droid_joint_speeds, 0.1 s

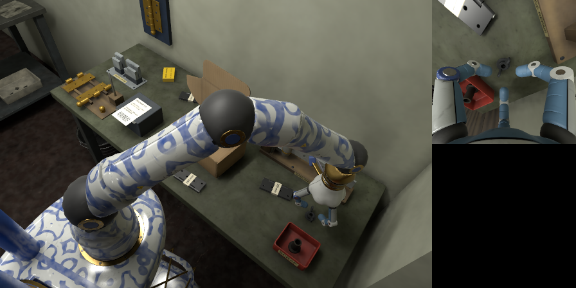R joints 54 46 -1 79 1 54 24, 377 -455 48, 0 0 -100, 18 -98 0, 44, tips 0 -30 133, 26 15 132, -26 15 132. Torso joints 511. Base. Camera -105 -333 810, 58 24 -78, 42 -91 4

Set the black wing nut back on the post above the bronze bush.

[0.01, 0.15, -0.01, 0.06, 0.01, -0.20, -0.02, 0.69, 0.000, 0.000, 0.000, 0.000, 0.000, 0.000, 0.000, 0.000, 0.000, 0.001, 0.000, 0.000, 0.00]
